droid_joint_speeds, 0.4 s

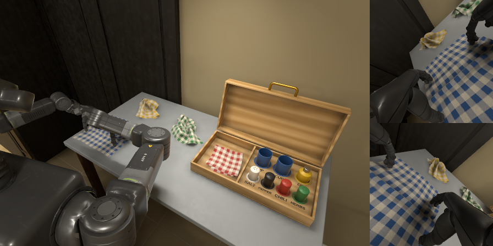R joints 80 -4 -89 74 40 -88 90, 530 112 24, 0 0 -100, 98 -18 0, 84, tips 15 -3 124, 24 96 125, 6 97 125, -10 41 66, -21 39 60. L joints 68 55 -68 84 72 -53 6, 586 311 24, 0 0 -100, -93 37 0, 85, tips 15 3 124, 24 -97 125, 6 -97 126, -10 -40 66, -22 -39 60. Torso joints 278. Base. Camera -118 -426 724, 75 24 -62, 29 -96 -1

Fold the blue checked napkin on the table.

[0.02, 0.00, 0.02, -0.04, 0.02, 0.04, -0.08, 0.38, 0.000, 0.037, 0.000, -0.001, -0.034, 0.000, 0.000, -0.034, 0.000, 0.000, 0.000, 0.000, 0.000, 0.000, 0.000, 0.03, -0.03, 0.01, -0.03, 0.00, -0.03, 0.01, 0.34, 0.001, -0.030, 0.000, 0.000, 0.036, 0.001, 0.000, 0.028, 0.000, 0.000, 0.000, 0.000, 0.000, 0.000, 0.000, 0.000, 0.000, 0.000, 0.000]
